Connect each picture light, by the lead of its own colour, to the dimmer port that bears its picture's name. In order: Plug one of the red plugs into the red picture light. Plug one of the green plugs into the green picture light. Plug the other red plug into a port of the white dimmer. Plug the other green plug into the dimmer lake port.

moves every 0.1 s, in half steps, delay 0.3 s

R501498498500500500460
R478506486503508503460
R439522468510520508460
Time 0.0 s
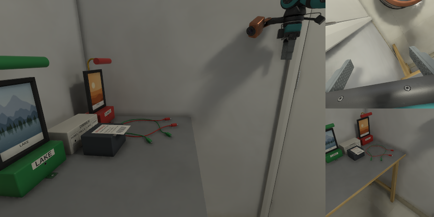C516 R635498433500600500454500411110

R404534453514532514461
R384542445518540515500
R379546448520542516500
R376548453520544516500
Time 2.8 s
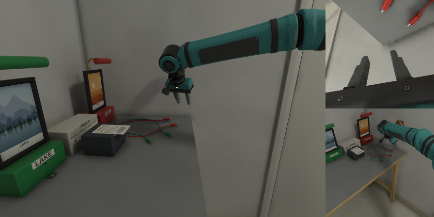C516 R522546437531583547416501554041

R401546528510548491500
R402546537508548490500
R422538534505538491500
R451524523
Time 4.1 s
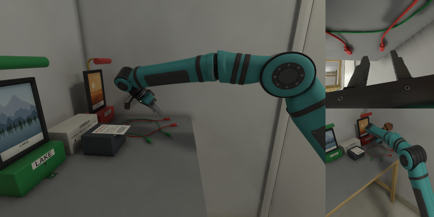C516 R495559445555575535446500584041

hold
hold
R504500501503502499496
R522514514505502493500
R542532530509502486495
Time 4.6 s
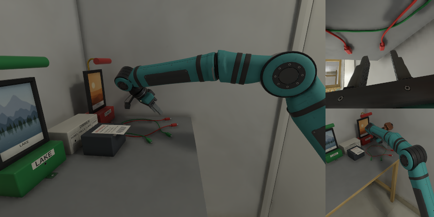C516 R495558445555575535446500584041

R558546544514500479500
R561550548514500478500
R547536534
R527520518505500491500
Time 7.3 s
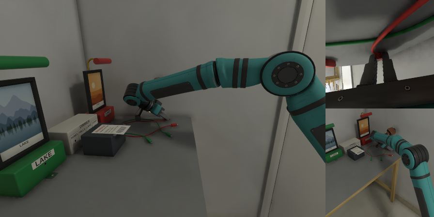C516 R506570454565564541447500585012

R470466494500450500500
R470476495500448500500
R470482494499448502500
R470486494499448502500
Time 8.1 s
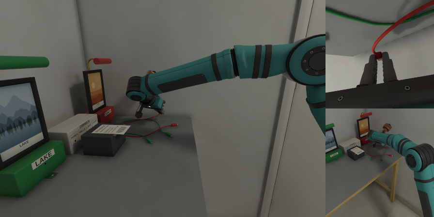C516 R498560452537564567412500548012

R469490491499448502500
R467488490499448502500
R468486488499448502500
R468484488499448502500
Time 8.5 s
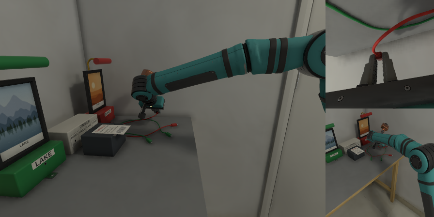C516 R493559451517564575402500522012

R470484489499448502500
R471482487499448502500
R471482487500450500500
R469480485500450500500
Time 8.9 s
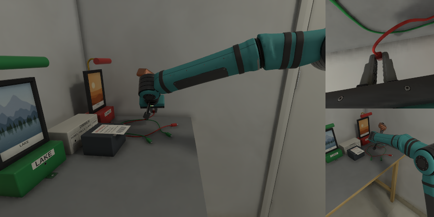C516 R487558449495565576400500493012

R469482485500450500500
R469482485499448502500
R469480485499448502500
R470480483499448502500
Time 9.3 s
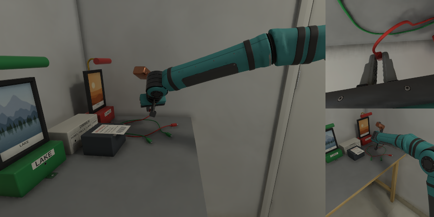C516 R482555447475565572406501466012

R472482484499448502500
R472484484499450502500
R473482482499450502500
R473484482500450500500
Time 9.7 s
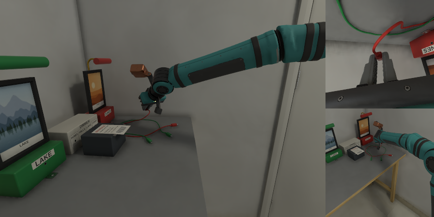C516 R477553445456565562419501441012

R473484482500448500500
R471484479500448500500
R471484479499448502500
R474484478499448502500
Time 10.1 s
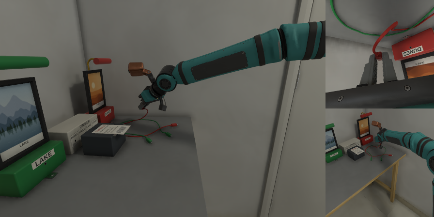C516 R472551442441565547438500421012

R474484478499448502500
R474484478500448500500
R476486479500448500500
R476484479500450500500
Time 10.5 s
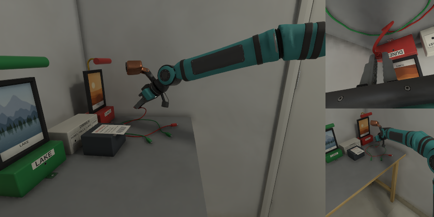C516 R468549439430565528463500407012

R485486484499462502500
hold
hold
hold
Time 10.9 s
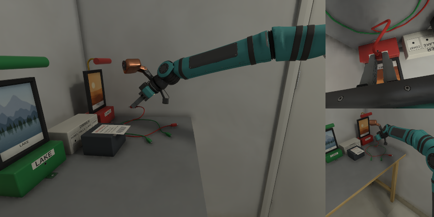C516 R464548436425566511486501401012

hold
R501498498
hold
hold
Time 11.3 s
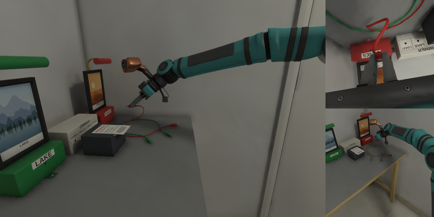C516 R463546435424565503496500400012

R501498496
hold
R501498496
R501498498
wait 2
R477518511500502500500
R453540524500506500500
R430562534500508500500
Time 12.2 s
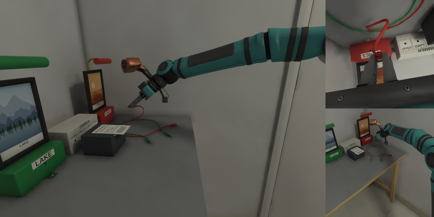C516 R463547435424565503496500400012

R425570537499508502500
R424566539501508503500
R430562536501506504500
R448544526501506503500
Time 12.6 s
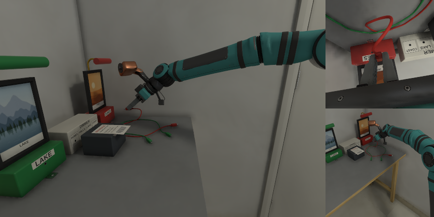C516 R457552438425566505494500400012

R472524513
R490504503
hold
hold
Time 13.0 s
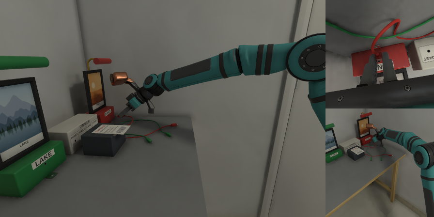C516 R446563444424565507490500401012

hold
R482492508
R467488516
R458488517500498500500
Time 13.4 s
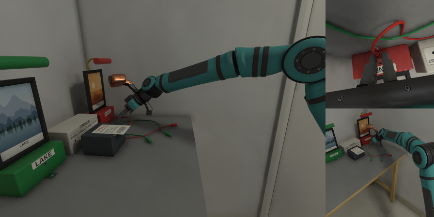C516 R444564444424564509489500401012

R462492512
R471492504
R478494501
R483494500
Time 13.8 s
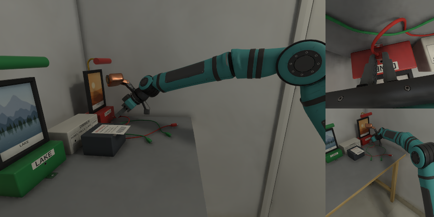C516 R439563447424565508489500401012

R483498500
R480498501
R478500501
R474500501
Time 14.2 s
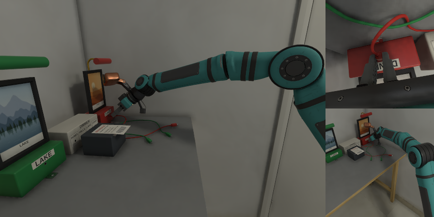C516 R435562447424564508490500401012

R473500503
R478500503
hold
R480498501
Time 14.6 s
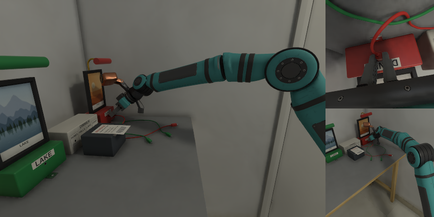C516 R433562447424565508490500401012

hold
hold
hold
R494498500
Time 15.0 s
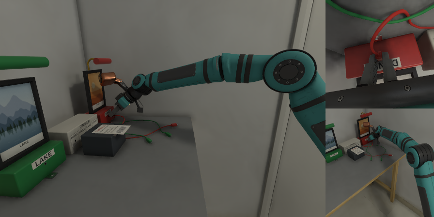C516 R433562447425566507490499401012

R503500499
R504498499
hold
hold
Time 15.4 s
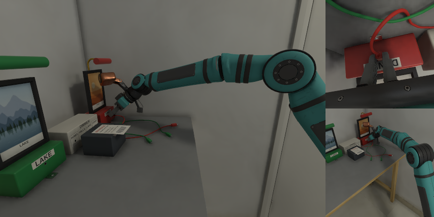C516 R433562447425566507490500401012

hold
R501498496500500500518
hold
hold
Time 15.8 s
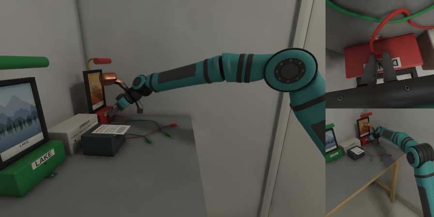C516 R433562447424564508490500401012

R503496499
R515492499
R539486497
R555476488499492502500
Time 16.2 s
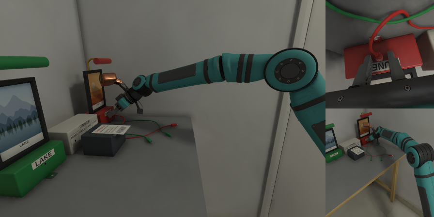C516 R433562447424564508490500401030

R560466475501476504500
R554466462501462504503
R547470453501452503500
R543476445501448498500
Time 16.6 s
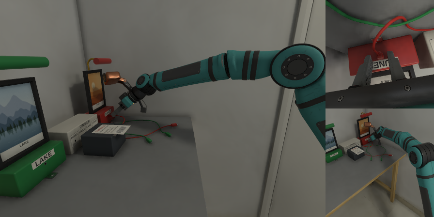C516 R439560446423564505493500400030

R541480440502446494500
R539484438503446492500
R541488440505448491500
R541492440505448491500
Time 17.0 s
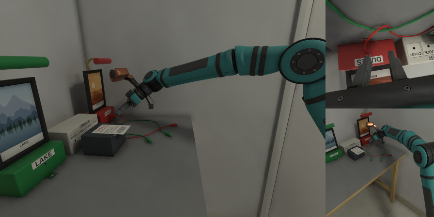C516 R446556438424564485520501402033

R540496442505448491500
R542498443505446491503
R540502447505446491500
R542504447505446491500
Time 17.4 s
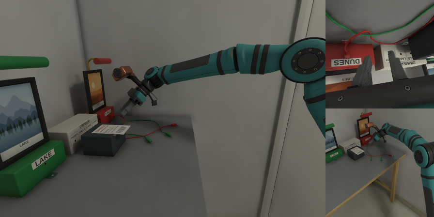C516 R452555430432567469543502410033

R544506450505446491500
R543508452506446494500
R543508456506446494500
R543508456505446493503
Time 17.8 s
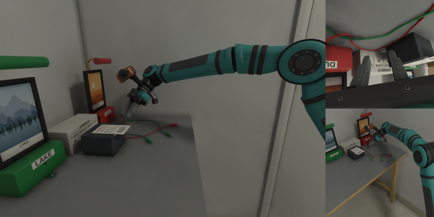C516 R458555421446571454567503426036

R543510458505448493500
R543510458505448493500
R542510460506446496500
R542508460506446496500
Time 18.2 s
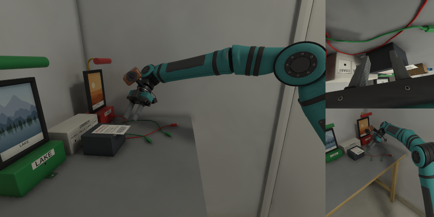C516 R466557414466574442588503452039

R541508462506446496500
R543508464506446496500
R543508464506448496500
R540508466505448498503
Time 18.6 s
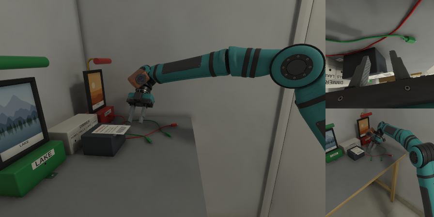C516 R472559408485577438598502479039

R540508466507448498500
R542506466507446498500
R542506466507446498500
R535504472505456498500
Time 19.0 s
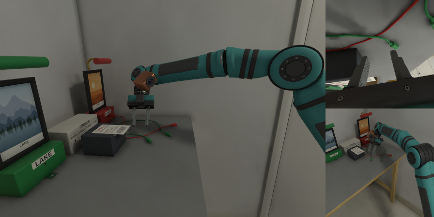C516 R478560402504579439600501508042

R523502483503472499500
hold
hold
hold
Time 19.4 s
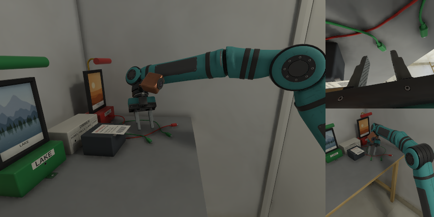C516 R484561398518581444595500532042

hold
R507514486487496495493
R511530474476492491490
R513544469472492488500
R511546474480494491500
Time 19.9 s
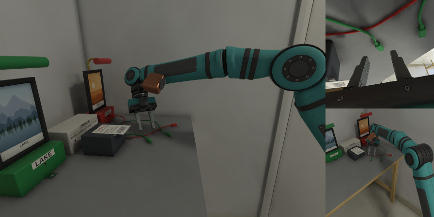C516 R485562397521580444594500535039

R509530482
R505518491
hold
hold
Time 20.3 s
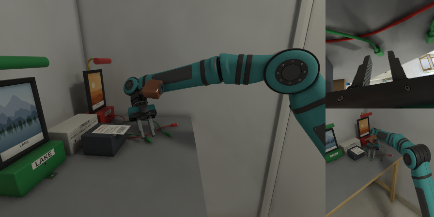C516 R486569393527571435592500539032

hold
R503498499500500500496
hold
hold
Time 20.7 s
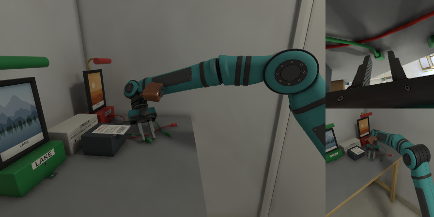C516 R486570392528571435592500539032

hold
R502496501500500500472
hold
hold
R501498498
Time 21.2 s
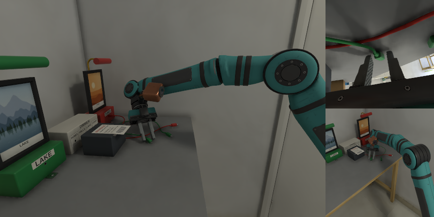C516 R486570392528571435592500539018

hold
hold
R498480489499516502500
R495462477499530502500
R495454462499544502500
